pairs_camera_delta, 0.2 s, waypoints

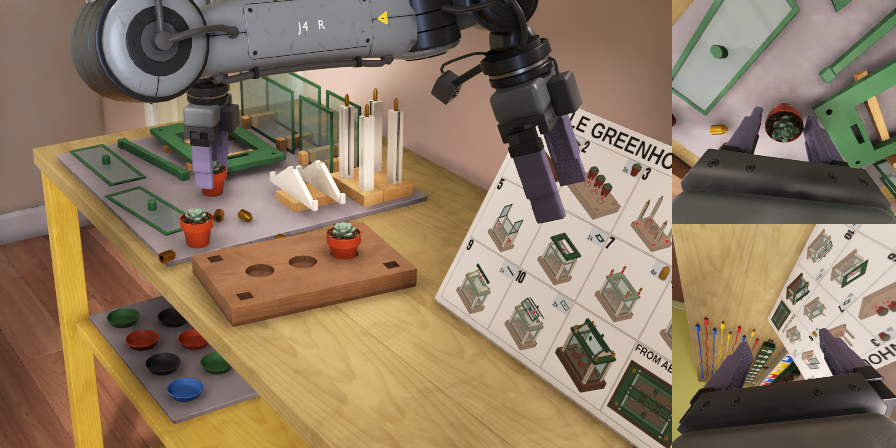R 228 -35 1098, 35 90 25, 39 -39 84, 94. L -199 -82 1721, 0 91 42, 24 -41 88, 59. Base. Camera 688, 0 -91 -42

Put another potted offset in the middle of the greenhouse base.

R: rotation rx=-0.2 ry=-0.6 rz=+0.3 | L: position x=+0 y=+0 z=+0 rotation rx=-0.3 ry=+0.2 rz=-0.3 grip=-4 | base forward=+0 left=+0 turn_left=+0.0
